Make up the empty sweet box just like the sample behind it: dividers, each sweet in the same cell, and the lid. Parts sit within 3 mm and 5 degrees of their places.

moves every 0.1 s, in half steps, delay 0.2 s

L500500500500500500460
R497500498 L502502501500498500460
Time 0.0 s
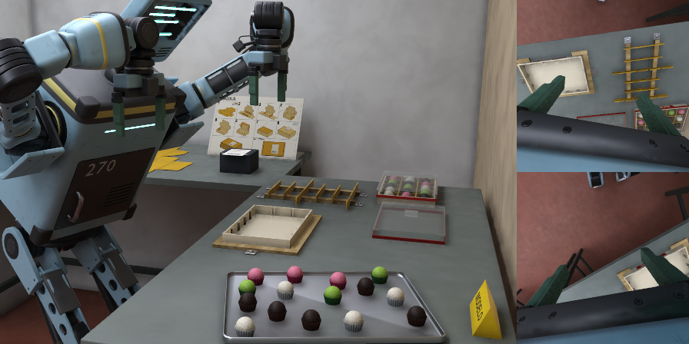C512 R436556603500600500558500581110e386518547 L508545658500600500559500580110e509517731

R489500495 L504506505500494500460
R476500488 L507512507500486500460
R465500480 L511518512500480500460
R459500478 L516524516500472500462
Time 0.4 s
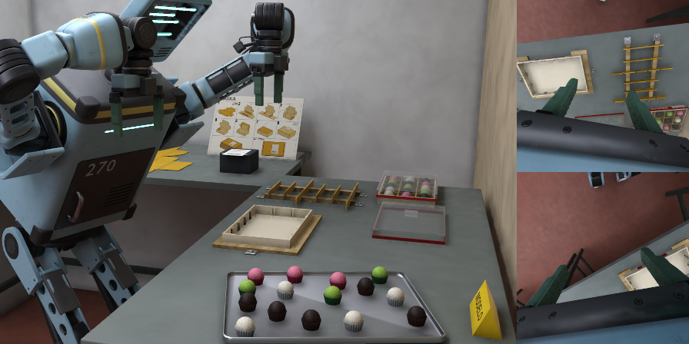C512 R435556602500600500558500581110e385519546 L508546659500600500557500582067e509518731

R459500478 L519530518500466500500
R467500481 L521532522500464500500
R478500489 L521534522500464500500
R489500495 L519534521500464500500e499512526
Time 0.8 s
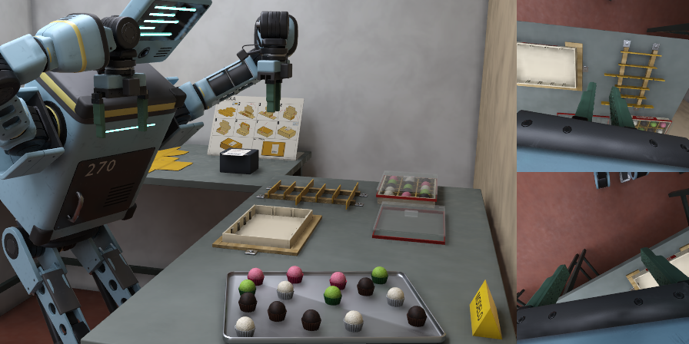C512 R426556598501600500559499581110e377521543 L512552662500600500537500593022e510521735

L521534522500462500500e497510525
R498500499 L521532522500464500500
L521534519500464500500
L519534521500464500500
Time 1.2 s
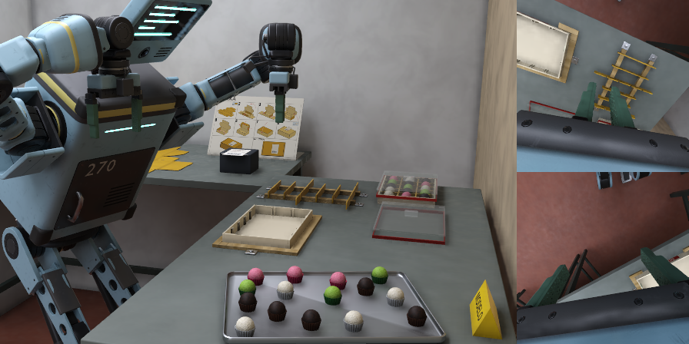C512 R424556597500600500558500581110e374523541 L516559667500600500510500600022e510524741

L519534521500464500500
L519534521500462500500
L521534519500464500500
L519534521500464500500
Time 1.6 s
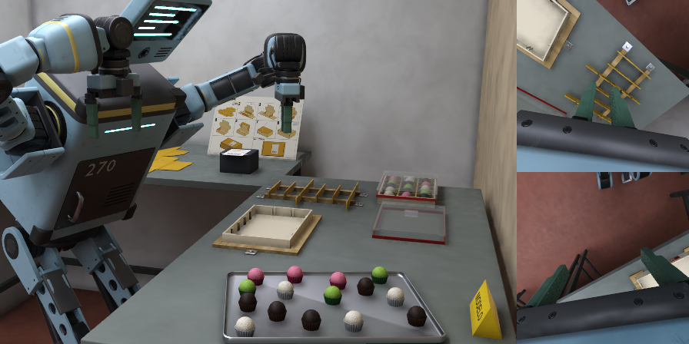C512 R424556597500600500559500581110e373523541 L521567672500600500482500598022e510528746

L519534521500464500500e502528518
L519534521500464500500
L519536521500464500500
L519536518500462500500
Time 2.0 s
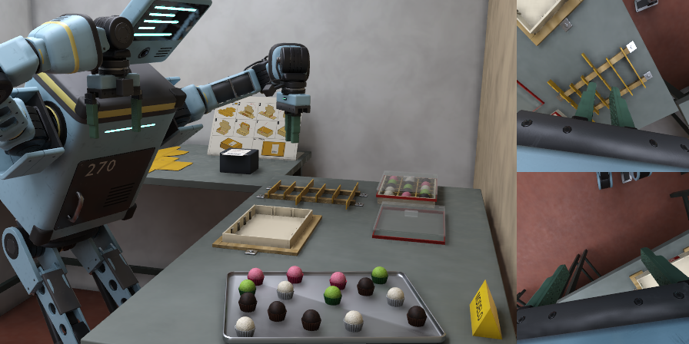C512 R424556597500600500559500581110e373523541 L525574676500600500456500590022e510533750

L519536518500462500500
L519536518501464498500
L516536519501464498500
L516536519500464500500
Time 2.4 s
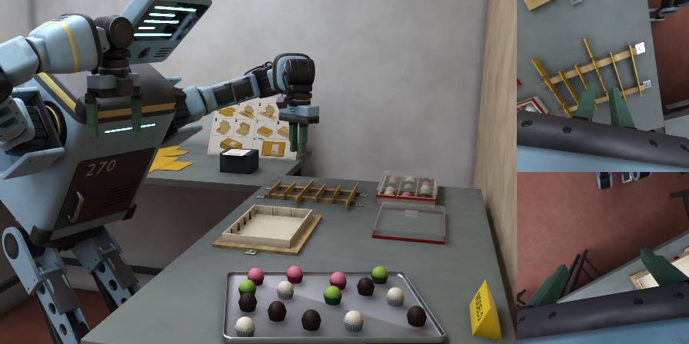C512 R424556597500600500559500581110e373523541 L529582680500600500432500574022e510538754

L516536516500464500500
L516538516500464500500e495510514
L514538515500464500500e496506509
Re494494501 L511536512500468500500
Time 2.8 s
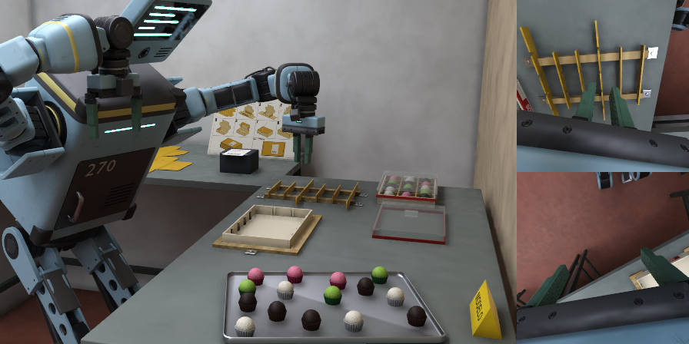C512 R424556597500600500559500581110e373523541 L533590684500600500415500552022e509542757

L507530507500474500500
L504524505500480500500
L503518502500488500500
L500510500501494498500
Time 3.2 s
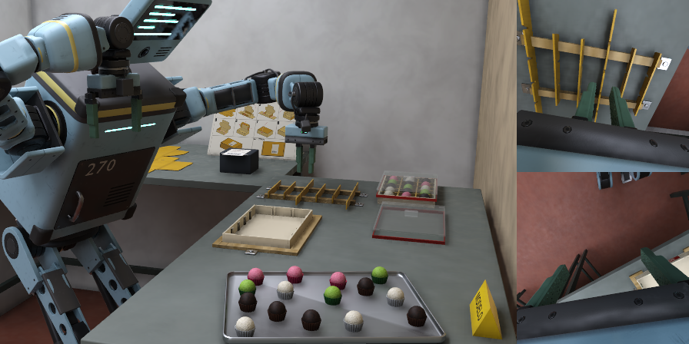C512 R424556597500600500558500581110e373522542 L535597686500600500405500532022e509543759

L500504500
hold
hold
L500504503
L501512506
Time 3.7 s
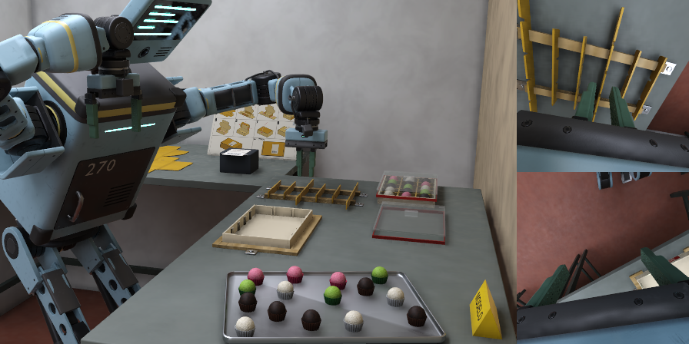C512 R424556597500600500559500581110e373522542 L535600687500600501404500528022e509544759

L499524509497500500500
L500532510
L501536508
L500534503
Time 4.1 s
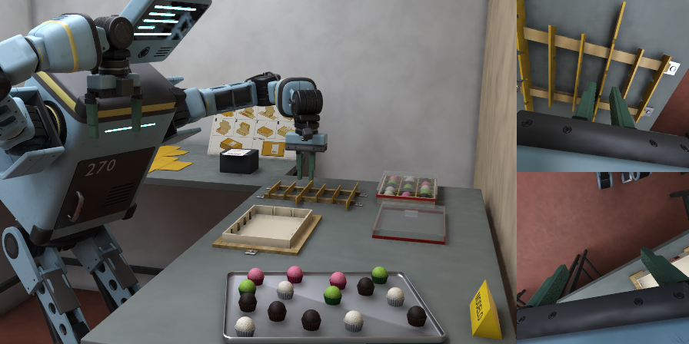C512 R424556597500600500559500581110e373522542 L535603688500600499404500528022e508545760

L500530503
L500524500
L500516500
L500508500
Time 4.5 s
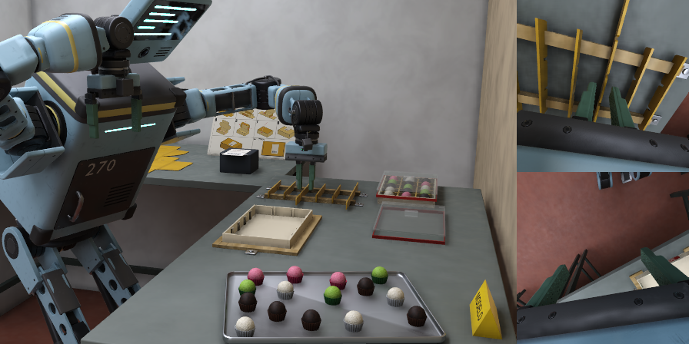C512 R424556597500600500559500581110e373522542 L535610689500600499404500528022e508548761

hold
hold
L500500500500500500493
hold
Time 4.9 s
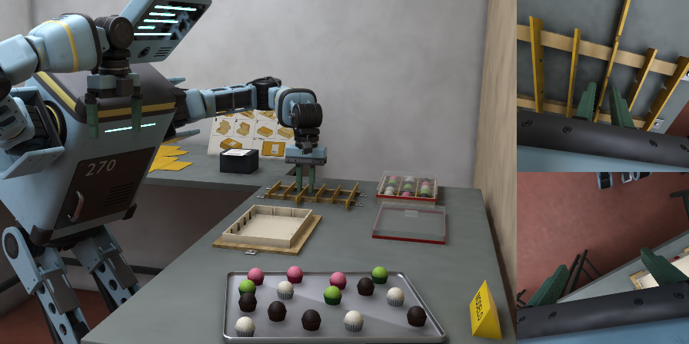C512 R424556597500600500559500581110e373522542 L535612689500600499404500528022e508549761

L500500500500500500494
hold
L500500500500500500497
hold
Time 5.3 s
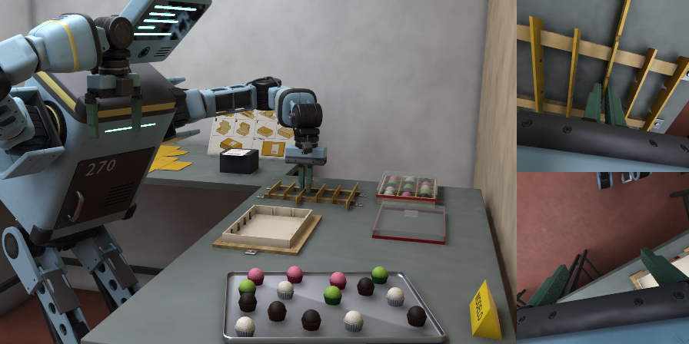C512 R424556597500600500559500581110e373522542 L535612689500600499404500528008e508549761

L500500500500500500497
hold
hold
L500490500500500500504
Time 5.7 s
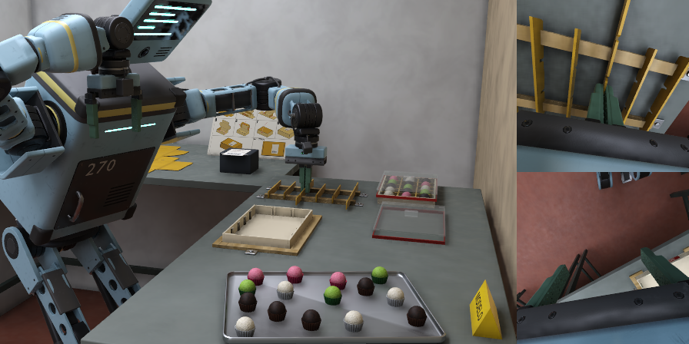C512 R424556597500600500559500581110e373522542 L535612689500600499404500528002e508549761

L501476498
L497458490
L494448477
L486452446e518468457
L481462419e527464434
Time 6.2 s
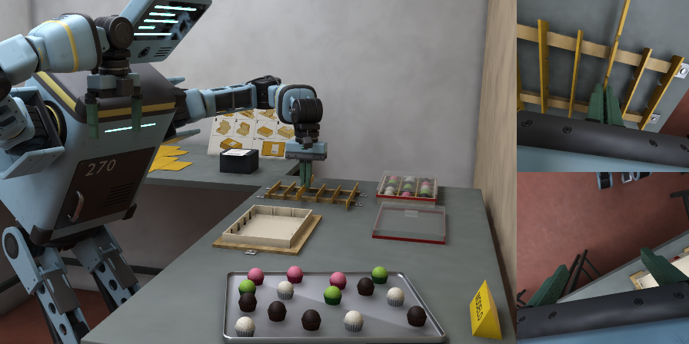C512 R424556597500600500559500581110e373522542 L535607688500600499404500528002e508547761

L479472402e530464416
L476480398
L475486400500500500500
L475488400
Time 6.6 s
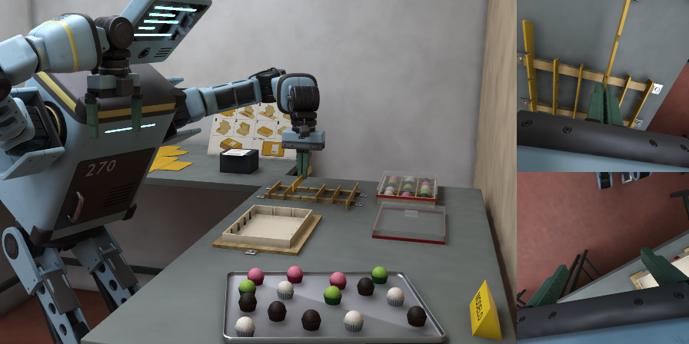C512 R424556597500600500559500581110e373522542 L531598673500600500404500528002e513540748

L476490398501500498500
L476494398e505482399
L476496398e498482398
L476496398500500500500
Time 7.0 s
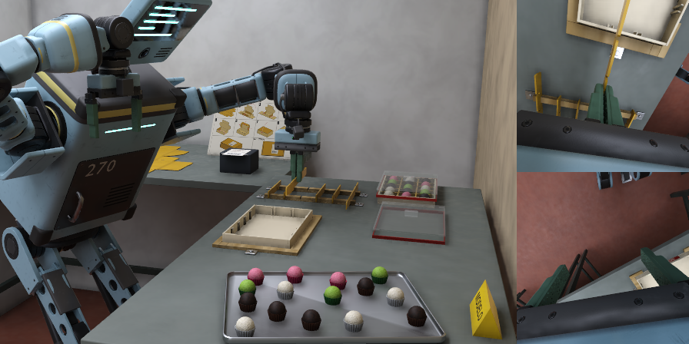C512 R424556597500600500559500581110e373522542 L526595651500600501404500527002e517536727

L476500398
L477504401
L476508402
L476512405
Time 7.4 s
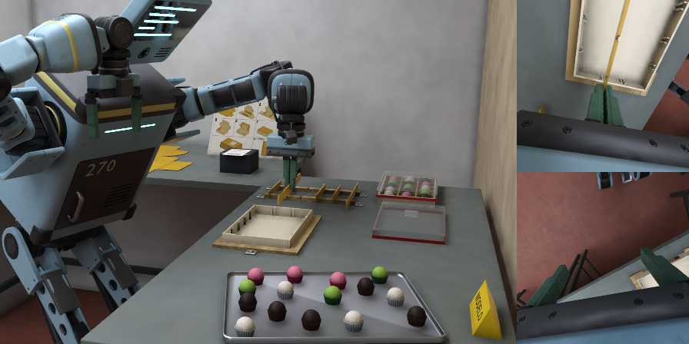C512 R424556597500600500559500581110e373522542 L521595628500600502404500527002e516534704

L482518421
L487524439500500500500
L494524467
L498522489
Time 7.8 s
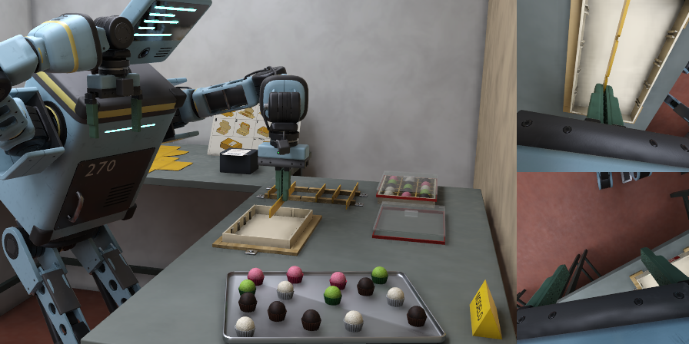C512 R424556596500600500559500581110e373522542 L516598608500600502404500528002e511537684

hold
hold
L502500501
hold
